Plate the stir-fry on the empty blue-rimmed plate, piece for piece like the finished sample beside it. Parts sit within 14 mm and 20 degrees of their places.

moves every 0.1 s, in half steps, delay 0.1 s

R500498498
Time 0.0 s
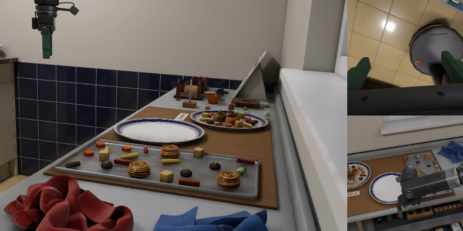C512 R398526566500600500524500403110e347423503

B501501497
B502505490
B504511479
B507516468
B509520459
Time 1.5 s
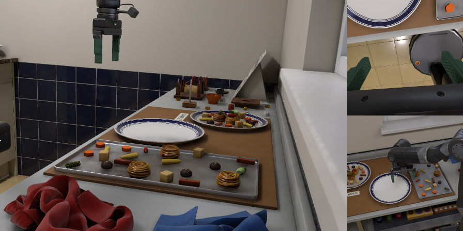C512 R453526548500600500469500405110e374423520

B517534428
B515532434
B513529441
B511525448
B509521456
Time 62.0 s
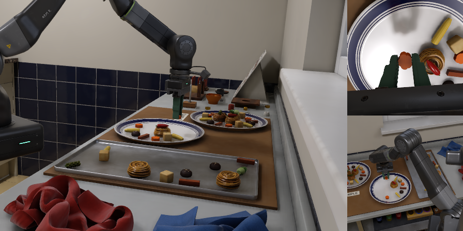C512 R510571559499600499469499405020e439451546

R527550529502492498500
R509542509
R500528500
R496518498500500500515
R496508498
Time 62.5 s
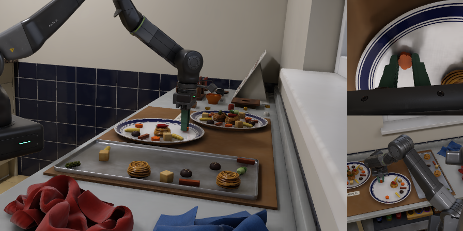C512 R516582565500600500474500403020e446462552

hold
hold
hold
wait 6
R498496500
hold
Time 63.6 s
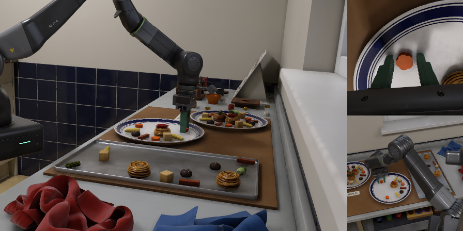C512 R515583565499600500474500403035e447463552

R498498500
hold
R498496500
R498478498
R497458492500500500486
R496444465500498500500
R498440435
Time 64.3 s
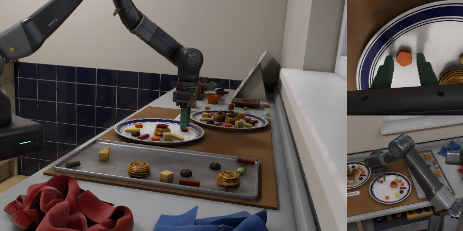C512 R515578564499600500474500403035e445460551

R499452407500496498500
R497472389
R496488381500496500500
R496496381
R496498379498498500500
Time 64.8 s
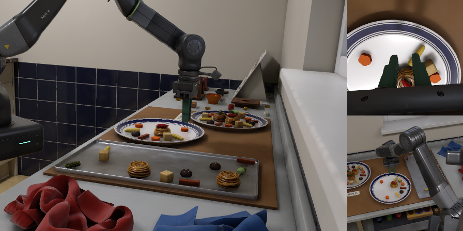C512 R515568542500600500476500403021e442452537

R498498379498496500500
R498498381500496500500
R496498381500496500500
R496498379
R496498379498498500500
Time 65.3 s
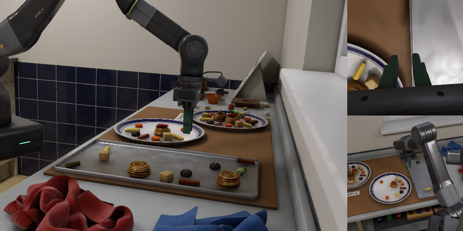C512 R515568507500600500480500402021e444451520

R496498381498496500500
R496498381500496500500
R496498379500496500500
R498498381
R497500387498498500500
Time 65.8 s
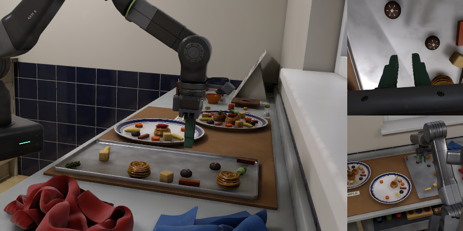C512 R515568474500600501483500401021e446454503

R496504399498496500500
R496512427
R497520455
R498514480
hold
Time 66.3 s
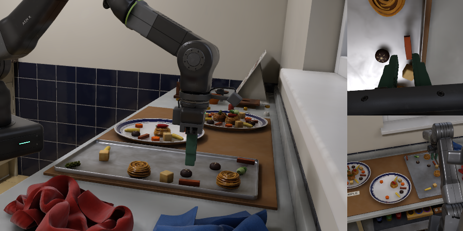C512 R514571451500600500485500401021e448461490

hold
R498498502
hold
hold
R498512502500498498500
R500528502
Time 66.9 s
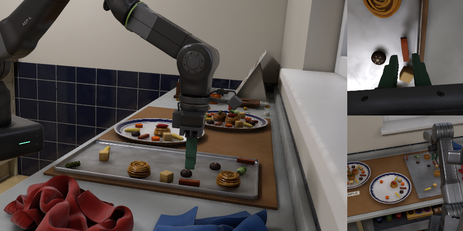C512 R514572450500600500485500401021e448461490

R500538502502498500500
R500538500502498500497
R498530500
R496518500
R496510500498500500496
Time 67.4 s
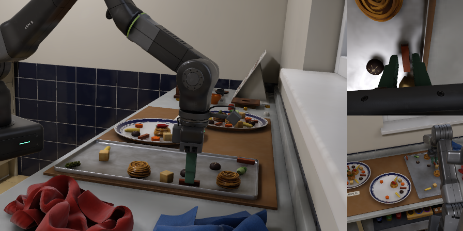C512 R515581450500600501487501401021e452466489

R498504500
R498500502500500500497
hold
R498498500500500500497
hold
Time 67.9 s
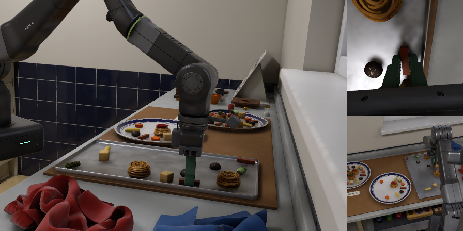C512 R515582450500600500487500401014e452467489

R498496500
R498480500
R498462504
R498448520
R499444544
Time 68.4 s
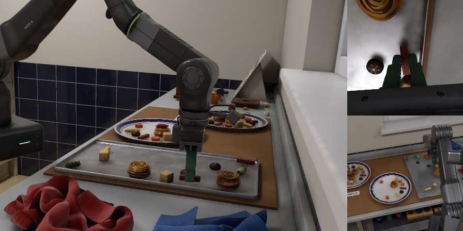C512 R515579450500600500487500401012e451464489

R501460579500498500500
R502482607
R502496621500496500500
R502498621
R502498621
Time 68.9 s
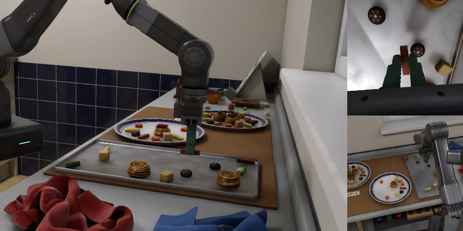C512 R515571469500600500488500401012e447456502

R502498621502498500500
R502498621502496500500
R502498621500496498500
R502498621500496498500
R500498621
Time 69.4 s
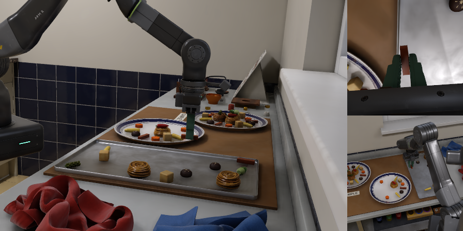C512 R516571502500600500491500400012e446453520

R502498621502498500500
R502498621
R500500621500496500500
R500506617
R501522597502498500500
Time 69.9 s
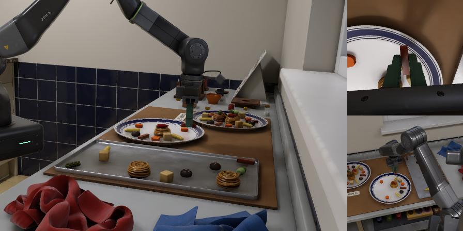C512 R517571539500600499494500400012e445454537

R500538570502498500500
R500542536
R499536512
R498524500
R498516500500500498510
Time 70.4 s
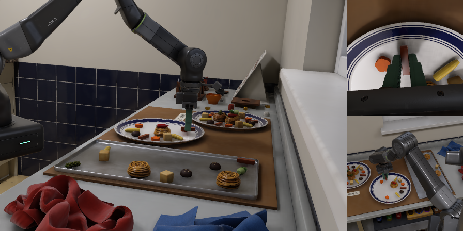C512 R518580555500600500495500400012e447461547

hold
R498500498500500500500
R498498498
hold
hold
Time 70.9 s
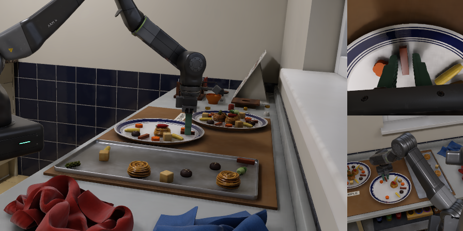C512 R518582555500600500495500400022e448462547

R498478498500498500500
R499456490500494500515
R504444462500488500500
R510446431500484500500
R517460403500482500500
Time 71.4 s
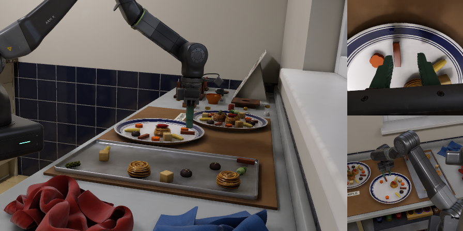C512 R518575552500600500500500400037e446458544

R519478387500478500500
R522492380500478500500
R520498380500478500500
R520500380500478500500
R520498380500478500500
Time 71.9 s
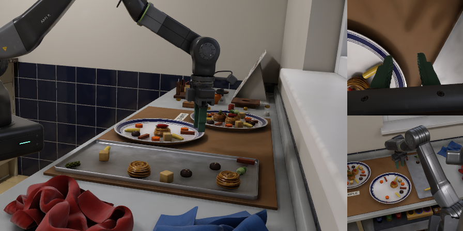C512 R524569522500600501520501402037e449457528

R520498380498478500500
R520498382498478500500
R520498385500480500500
R516500395500482498500
R511508423498486498500
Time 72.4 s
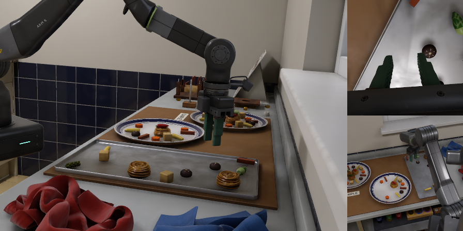C512 R531569487500600501541501409037e454463511

R508514453498490500500
R503512478500494500500
hold
hold
hold
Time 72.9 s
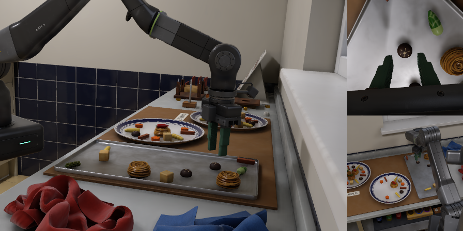C512 R533572478500600501547501412037e457467505

R496512500498500500500
R496528500
R496538502
R496536500500502500497
R498528500
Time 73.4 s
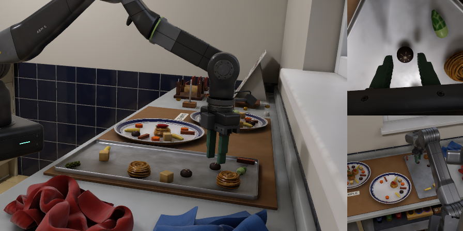C512 R532577478500600500547500412037e458470505

R498518500
R498510500500500500497
R498504500
R498500500500500498497
hold
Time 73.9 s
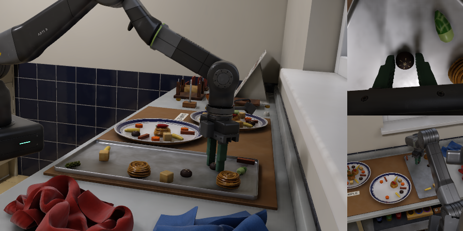C512 R532583478500600500546500411028e460473504

R498496500500500500497
hold
hold
R496478502500498500500
R495458507
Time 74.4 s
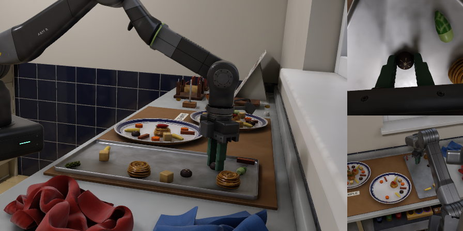C512 R532582478500600500546500411026e460473504

R488446535498492500500
R480448566500488500500
R475462596500484500500
R469482611500482500500
R466494621500482500500
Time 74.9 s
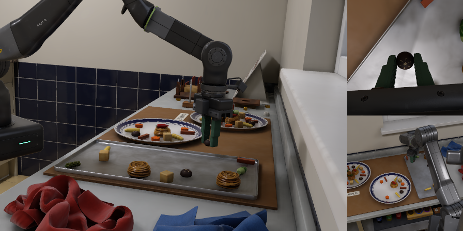C512 R528571494500600499555499417026e454462512

R468496621500484500500
R468498621500484500500
R466500621502482500500
R466502619502482500500
R468506615500484500500
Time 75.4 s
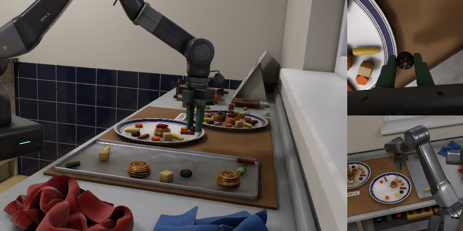C512 R521571524500600499567499425026e447455530

R473522593500486500500
R480538566502488500500
R490544533502492500500
R497536510
R498526500
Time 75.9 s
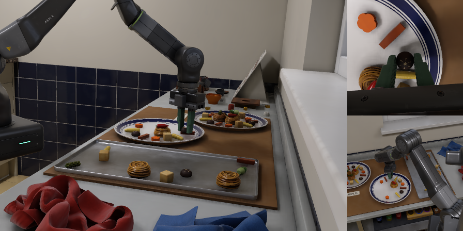C512 R515579546500600499575500434026e446457542

R496516498500500500512
R496506500
R498500500
hold
hold
